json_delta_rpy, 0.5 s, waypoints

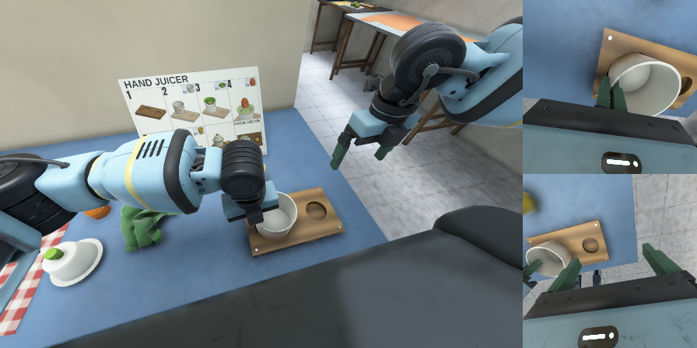R 401 -312 195, 0 0 -100, -1 -100 0, 110. L 371 -51 75, 1 -7 -100, 2 -100 7, 3. Base. Head -15 52. Camera 189 -19 496, 60 -16 -79, -26 -97 0

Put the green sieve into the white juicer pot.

{"right": {"position": {"x": 0.1, "y": 0.0, "z": 0.0}}, "left": {"position": {"x": -1.0, "y": 0.3, "z": 0.0}, "grip": 0.39}, "head": {"pan": 0.1, "tilt": 0.0}}
